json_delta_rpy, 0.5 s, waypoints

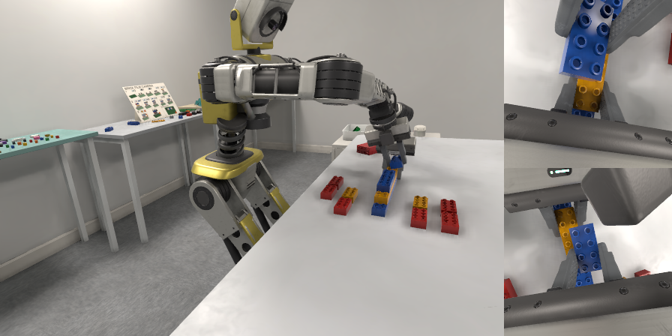R 451 68 82, 29 24 -92, 96 -6 29, 31. L 440 114 21, -3 -55 -84, -100 6 0, 31. Base. Camera 476 -887 373, -45 84 -31, 89 45 -7

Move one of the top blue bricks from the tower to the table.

{"right": {"position": {"x": 85.0, "y": -35.6, "z": -10.0}, "rotation": {"roll": 1.0, "pitch": 13.8, "yaw": 0.3}, "grip": 0.00}, "left": {"position": {"x": 0.8, "y": 0.2, "z": 0.3}, "rotation": {"roll": 0.0, "pitch": 0.0, "yaw": 0.1}, "grip": 0.19}}
